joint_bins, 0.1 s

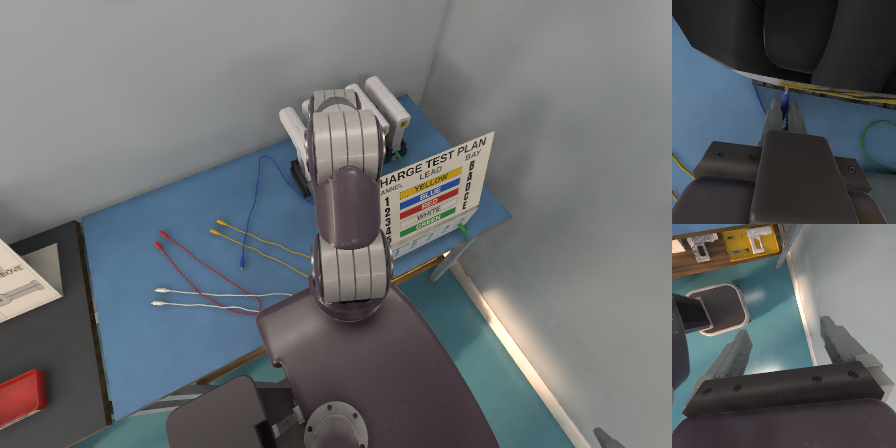R joints 14 -17 5 145 37 37 51, 303 -166 452, 32 29 -90, 95 -11 30, 94. L joints 68 49 59 64 31 -19 -10, 182 590 55, -1 42 -91, 100 0 -1, 10. Torso joints 859. Base. Head 63 63. Camera -31 58 935, 21 40 -89, 89 -45 0

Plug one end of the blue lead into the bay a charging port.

128 128 128 128 128 128 128 255 128 129 127 127 129 129 127 1 128 128 128 128 128 128
